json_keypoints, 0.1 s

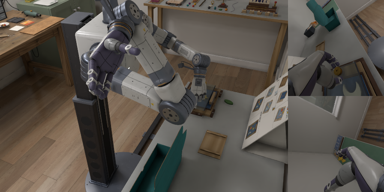R 301 -533 644, 66 -75 5, -62 -58 -53, 96, tips 15 -12 123, 21 106 124, 4 106 125, -13 107 122, -28 104 102. L 394 173 52, 0 1 -100, -11 99 1, 33, tips 16 -23 124, 24 -71 125, 6 -71 126, -10 -41 58, -22 -40 52. Base. Camera 524 -985 940, -27 76 -59, 95 31 -3
{"right": {"points": [221.9, -443.5, 638.3, 337.1, -499.7, 675.0, 265.3, -567.0, 613.6], "thumb": [15.0, -12.0, 123.1], "index": [21.1, 105.6, 124.2], "middle": [3.9, 106.3, 125.3], "ring": [-12.5, 106.7, 121.6], "little": [-28.1, 104.4, 102.2]}, "left": {"points": [394.4, 172.2, 172.3, 391.3, 199.4, 52.5, 397.0, 146.5, 52.2], "thumb": [15.8, -22.8, 124.3], "index": [24.0, -70.9, 125.4], "middle": [6.5, -71.1, 125.6], "ring": [-10.1, -40.8, 58.1], "little": [-21.9, -40.3, 52.1]}, "base": [0.0, 0.0, 0.000]}

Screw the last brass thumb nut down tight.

{"right": {"points": [221.7, -443.5, 638.4, 336.8, -499.8, 675.0, 265.1, -567.1, 613.6]}, "left": {"points": [393.0, 172.0, 172.4, 377.4, 194.1, 52.3, 409.1, 149.7, 52.5], "thumb": [15.0, -22.5, 124.4], "index": [24.2, -72.3, 125.4], "middle": [6.5, -72.0, 125.6], "ring": [-10.2, -40.7, 62.0], "little": [-21.9, -40.3, 57.1]}, "base": [-0.1, -0.2, 0.000]}
